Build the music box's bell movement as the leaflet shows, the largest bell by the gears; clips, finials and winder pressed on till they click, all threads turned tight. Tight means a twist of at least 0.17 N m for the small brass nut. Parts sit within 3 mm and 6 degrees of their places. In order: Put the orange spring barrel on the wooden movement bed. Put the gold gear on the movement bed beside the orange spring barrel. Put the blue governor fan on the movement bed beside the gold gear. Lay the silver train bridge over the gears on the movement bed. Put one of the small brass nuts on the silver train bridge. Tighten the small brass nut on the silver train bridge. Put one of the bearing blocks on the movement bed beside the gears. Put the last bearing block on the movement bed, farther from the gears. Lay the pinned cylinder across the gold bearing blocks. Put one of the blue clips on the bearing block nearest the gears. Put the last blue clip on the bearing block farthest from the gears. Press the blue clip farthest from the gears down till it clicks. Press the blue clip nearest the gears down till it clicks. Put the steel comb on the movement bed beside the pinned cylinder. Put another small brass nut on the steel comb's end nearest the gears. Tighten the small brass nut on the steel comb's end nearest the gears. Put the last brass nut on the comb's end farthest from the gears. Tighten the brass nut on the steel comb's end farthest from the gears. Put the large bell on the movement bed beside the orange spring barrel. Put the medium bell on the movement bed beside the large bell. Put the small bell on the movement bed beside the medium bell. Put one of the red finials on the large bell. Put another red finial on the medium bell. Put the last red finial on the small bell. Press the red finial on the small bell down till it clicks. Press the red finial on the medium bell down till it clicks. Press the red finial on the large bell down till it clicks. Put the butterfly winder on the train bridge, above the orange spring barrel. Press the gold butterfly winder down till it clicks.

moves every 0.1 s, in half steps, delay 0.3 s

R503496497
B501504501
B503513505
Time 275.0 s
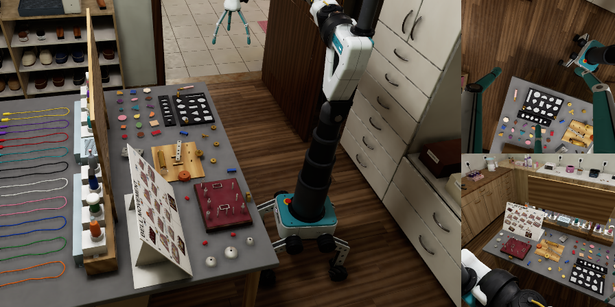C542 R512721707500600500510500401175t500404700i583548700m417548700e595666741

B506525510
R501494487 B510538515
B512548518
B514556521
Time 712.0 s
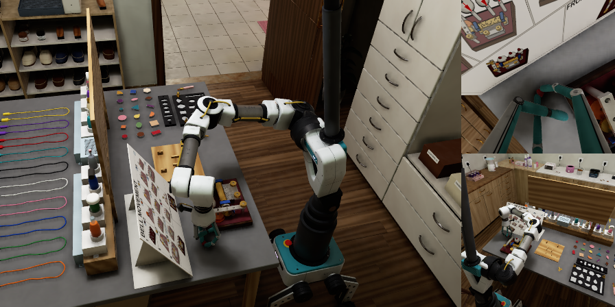C542 R493800462501600501572498570039t500554655i512505699m490504699e492720550

R528486499
R556484498
R584490497
R603494497
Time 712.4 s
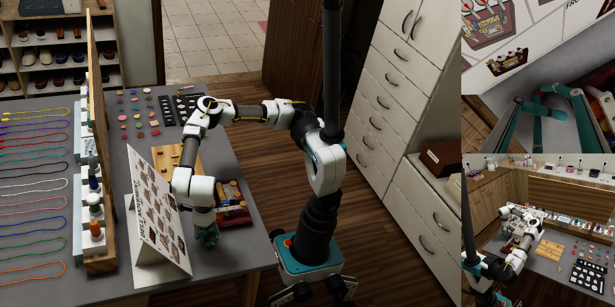C542 R494800462501600501572498570039t500554655i512505699m490504699e492720550

R614498497
R613498500
R604500499
R578506499
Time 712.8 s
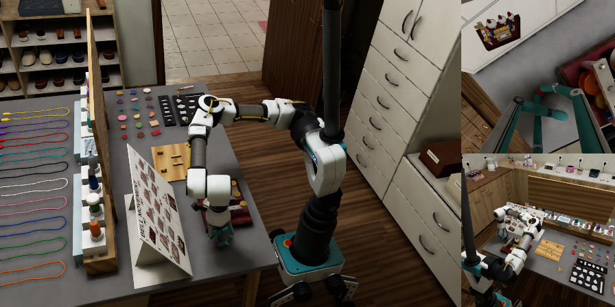C542 R507798462501600501572499570039t500554655i512505699m490504699e493717549

R552512500
R526510500499502498500
hold
hold
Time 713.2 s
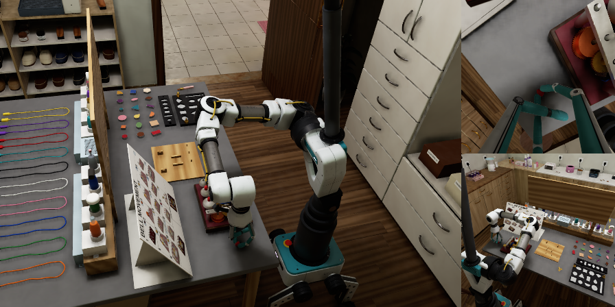C542 R524799462501600501572499570039t500554655i512505699m490504699e495716545

R504500498
hold
hold
hold
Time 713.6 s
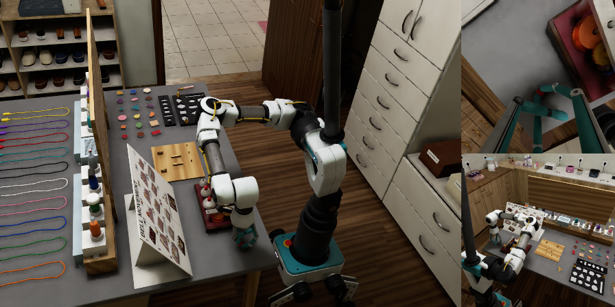C542 R526800462501600501572499569039t500554655i512505699m490504699e495716545

Ri506504500m494503500
Ri505503499m496503499
Rm496503499
Ri506504500m494504500
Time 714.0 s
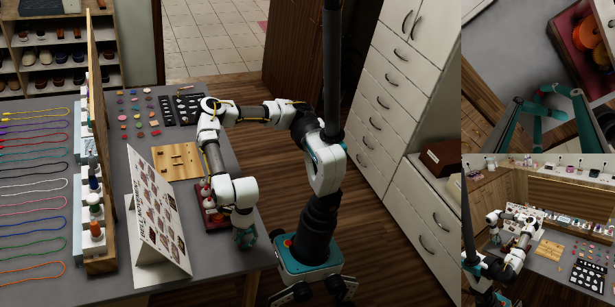C542 R526800462502600501572498569039t500554655i512505699m490504699e495716544

Ri504503501m496503502
Ri502502501
R502498499
Ri499500500m501500500
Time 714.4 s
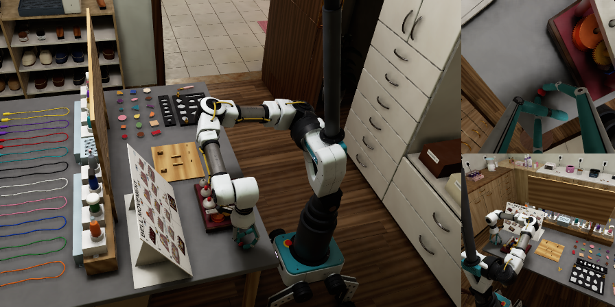C542 R526800462502600501572498569049t500554655i519510699m484508698e495716544

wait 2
R501484497507500495500
R498472494514500487500
R492470491531500470500
R487480486544500455500
R484490483553500445500
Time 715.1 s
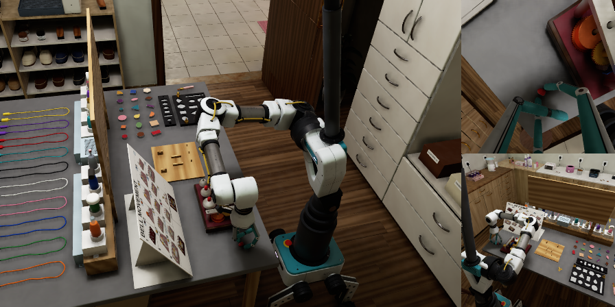C542 R526799462502600502572497569051t500554655i519511699m483510700e495716544

R487496484554500444500
R493498488547498452500e556562398
R496498491534500464500e553542414
R498496494520500481500
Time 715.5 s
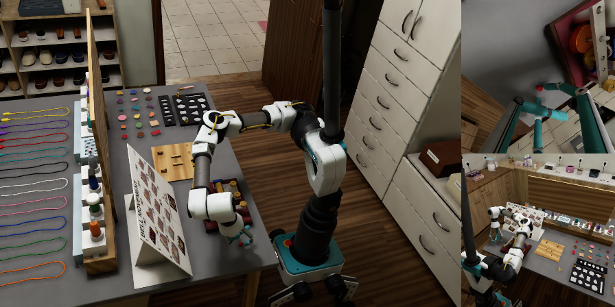C542 R525795462525594524568466565051t500554655i519511699m483510700e498723533

hold
hold
hold
hold
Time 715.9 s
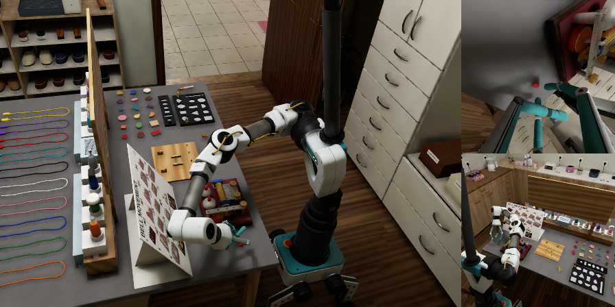C542 R525794461547577544555436553051t500554655i519511699m483510700e506731518

hold
hold
R503498503
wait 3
R500514504500508500500
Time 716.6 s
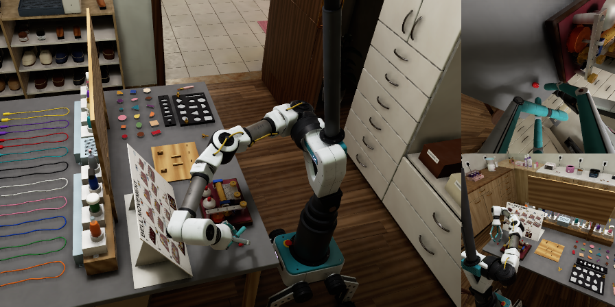C542 R525794461546576545555436553051t500554655i519511699m483510700e507732517

R498530510500514500500
R498540510499514498500
R499538507
R503526501
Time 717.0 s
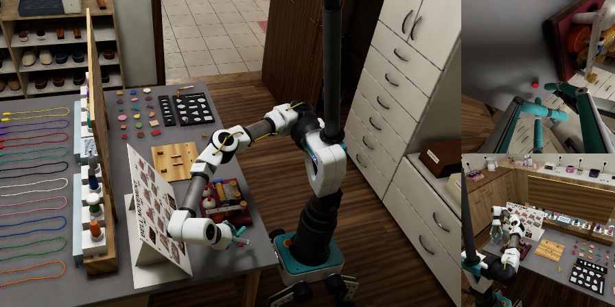C542 R525794462547577544556436552051t500554655i519511699m483510700e507732518

hold
hold
hold
hold
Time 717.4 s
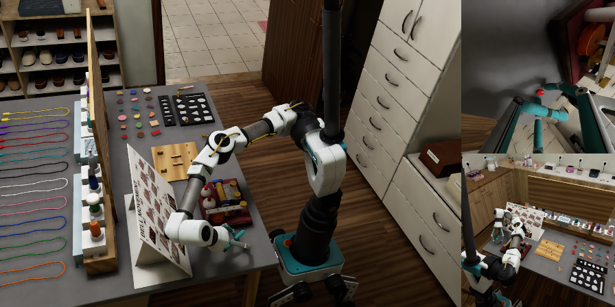C542 R524800463550576541558435549051t500554655i519511699m483510700e504736521

Ri492496499m509495498
hold
Ri492496499m508495499
Ri492495499m508496499
Ri492495498m508496498
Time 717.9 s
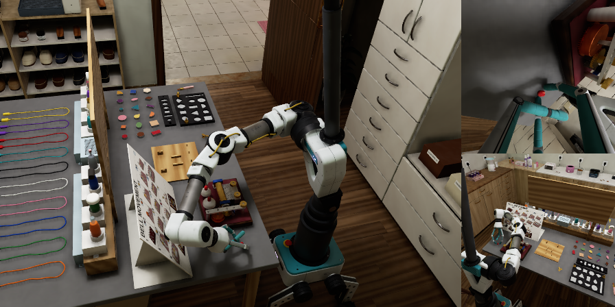C542 R525801463550576541558435549049t500554655i518510699m484509699e504736521

Ri492496498
Ri493498498
hold
hold
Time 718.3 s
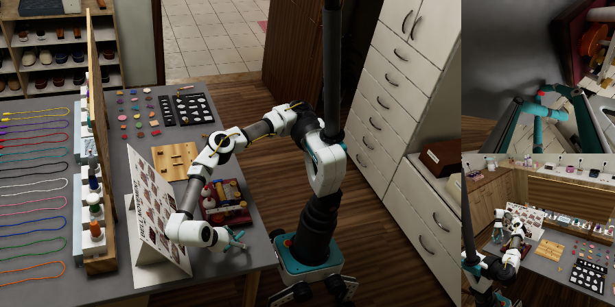C542 R525801463550576541558435549039t500554655i512506699m490505699e504736521

R503480501
R500458504497500503500
R491434525487498510500
R481420552471496519500
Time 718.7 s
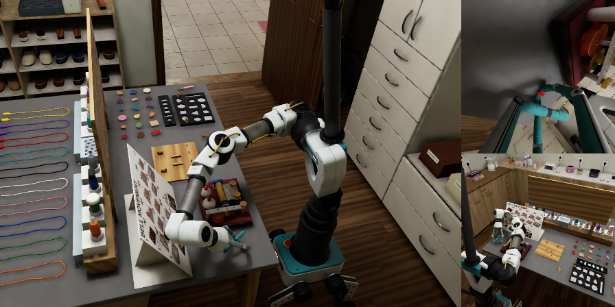C542 R525801463550576541558435549039t500554655i512506699m490504699e504736521

R467418581457494527500
R461420602447492534500
R458426611443492540500e455412721
R458430616440490543500
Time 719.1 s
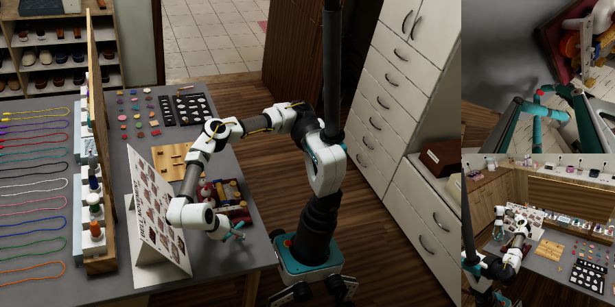C542 R523793466545581536561442554039t500554655i512506699m490502698e500728529

R458440620441488545500
R456450621440486547500
R455466624441486549500
R455476624441488551500
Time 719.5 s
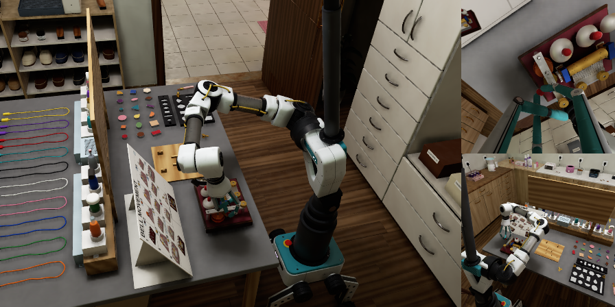C542 R513781482523597508567478571039t500554655i512506699m490502698e491712566

R455490619444488552500
R457500614448490551500e617582735
R459508609451490549500e646596720
R458512605451492549500e680600704
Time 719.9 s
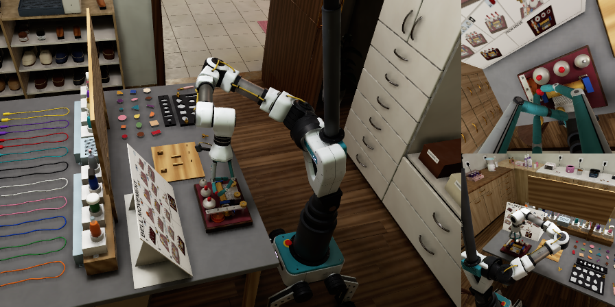C542 R502774503491594467559531575039t500554655i512506699m491502698e496712609

R466518588462494542500e671588657
R478524561474498531500e633562604
R491522530486498517500e581532552
R498516510
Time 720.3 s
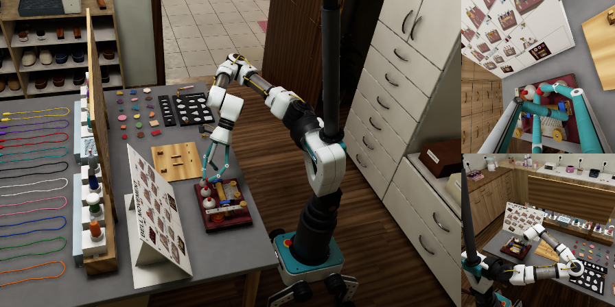C542 R492774521469574440540567562039t500554655i512506699m491502698e519727648

hold
R502500499
hold
hold
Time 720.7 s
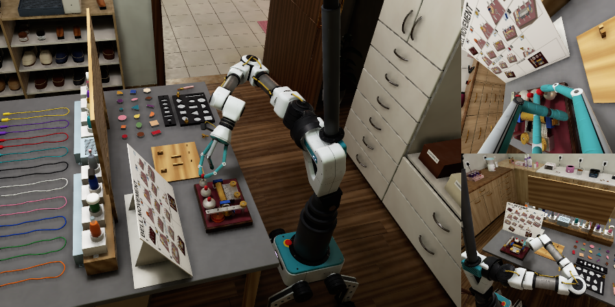C542 R489777526462564433532577556039t500554655i512506699m491502698e536734660

hold
hold
R502498495
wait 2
R501498497
hold
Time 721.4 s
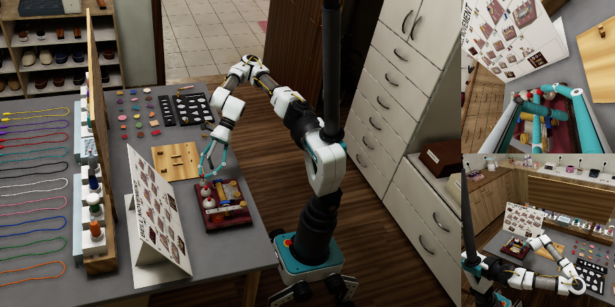C542 R489777526462564433532577556039t500554655i512506699m491502698e536734661

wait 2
R504498498502500504500
R507498497507500510500
R509500496510500518500
R508504494512500517500
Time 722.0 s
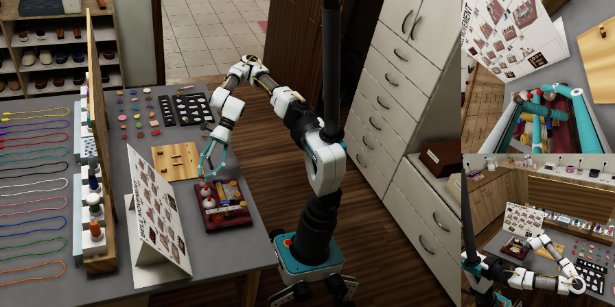C542 R489777526462564433532577556039t500554655i512506699m491502698e536734661

R507506495507500512500
R504508498505500507500
R504510498
R504512498
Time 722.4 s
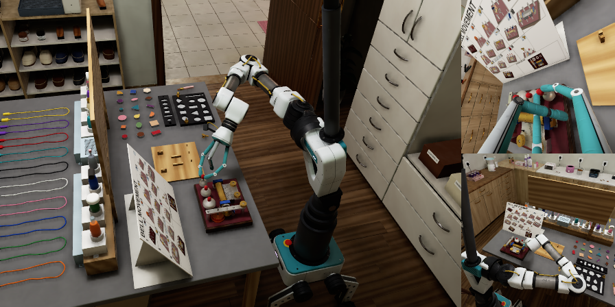C542 R489778526458564435527577558039t500554655i512506699m491502698e534734660

R503510497
R503506497
hold
hold
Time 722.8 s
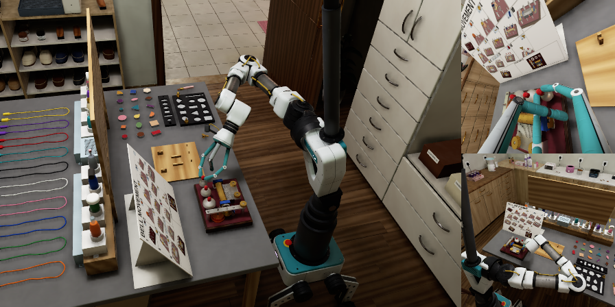C542 R490780526456564437524576561039t500554655i512506699m491502698e533734659

hold
Ri506504500m495503499
Ri505503499
hold
Ri506504500m493505501
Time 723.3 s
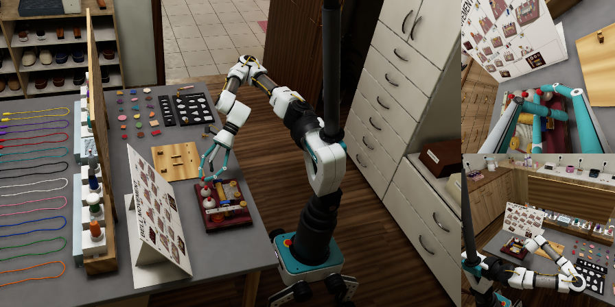C542 R490781526456564437524576561038t500554655i512506699m490502698e533734659

Rm495505502
Rm497504502
Ri501501501m500502501
hold
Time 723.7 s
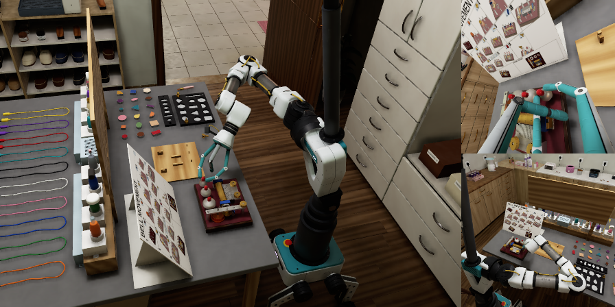C542 R490781526456564437524576561047t500554655i518509698m485505697e533734659

hold
R507490506m501500500
R511482511
R511474511
R509474505
R504480500
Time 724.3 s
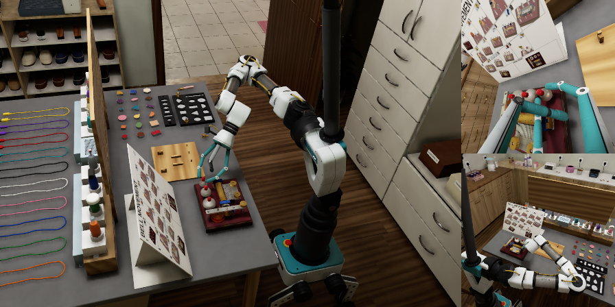C542 R490781526456564437524576561053t500554655i521512700m482510699e534734659

hold
hold
R504498498
hold
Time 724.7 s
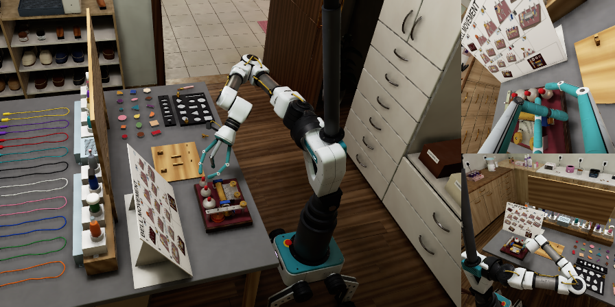C542 R491777528456564437524576561053t500554655i521512700m483510699e536734660

hold
hold
R499496494509504490500t500472526i490495500m506497500
R498492490519508479500t500443541
R493486483532512463500i492495500
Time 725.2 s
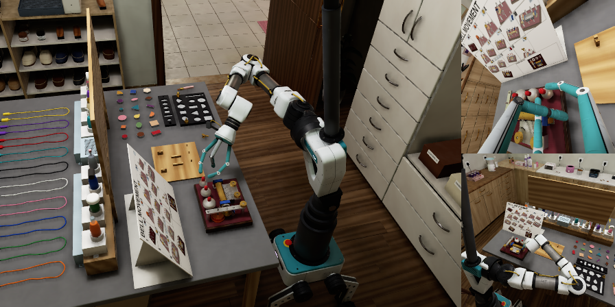C542 R491776528456564437524576561053t500554655i521512700m483510699e536734661

R490482482543518453500t500460519e384436402
R491480480552522448500
R491480478557524445500
R490484476558526447500
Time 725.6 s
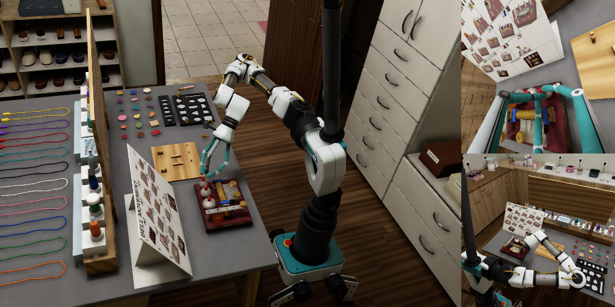C542 R490776527461574445534567566008t500504693i512507700m488507699e527730654

R491488478558526452500
R493498483546520465500
R497508488532514478500
R500510496518508490500
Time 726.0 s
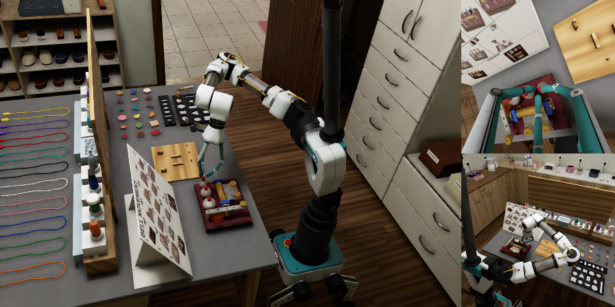C542 R490775526484596476560529575014t500486699i512506700m489507699e506717631

hold
hold
hold
hold
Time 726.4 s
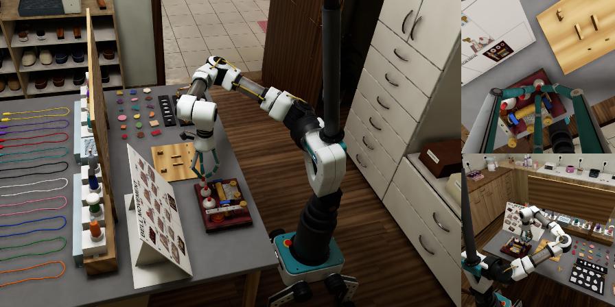C542 R489776525500600499570501572014t500486700i512506700m489507699e498713614

hold
Rt500505500i495498500m504498500
hold
Rt500505500i495497500
Rt500505500i495497500m504498500
Rt500505500i495497500m503498500
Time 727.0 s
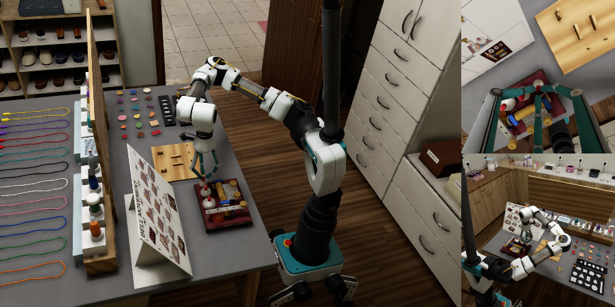C542 R489777526500600500570500571012t500487700i511506700m489506699e497713613

Rt500505500m503498500
Rm504497500
Rt500505498i493495497m505497498
Rt500506497i492494496m507496497
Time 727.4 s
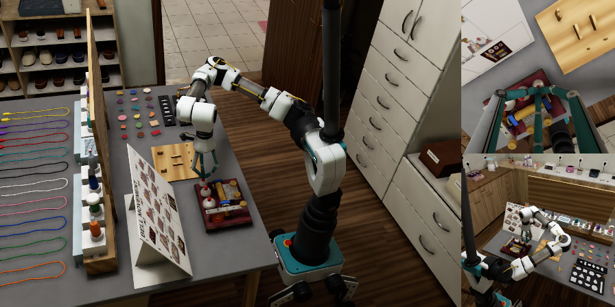C542 R489777526500600500570500571001t500493700i505503700m493504699e497713613

hold
Rt500506498i492495497
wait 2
R501504497
R499510498
R499514498
R500514500t500505498
R501518497
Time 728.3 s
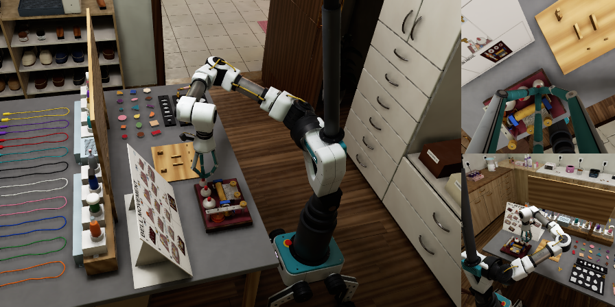C542 R489777526499600500570500571000t500495700i504503700m495503700e497713613

Rt500508497i489493496m510494496
hold
hold
R503490492
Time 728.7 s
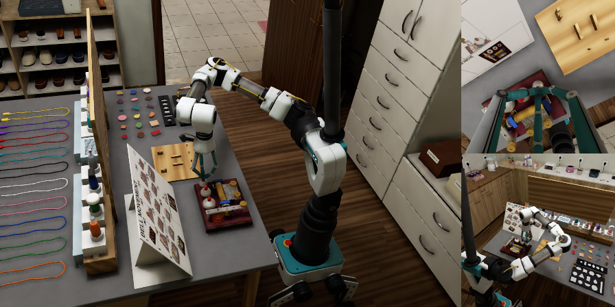C542 R489778526499600500570500571000t500496699i504503699m494503699e497714613

R505484481
R513478455499498498500
R521478432t500508497
R522490434t500509497i488492495m511494496
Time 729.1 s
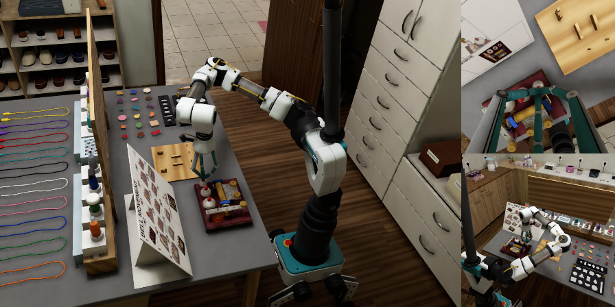C542 R489778525500600500570500571000t500496699i504504700m495503700e497714613

R516504452t500510497i487491494m512493495
R510510476t500511496i485490493m514492494
Rt500512495i484490492m515491493
Rt500509496i487491494m511493495
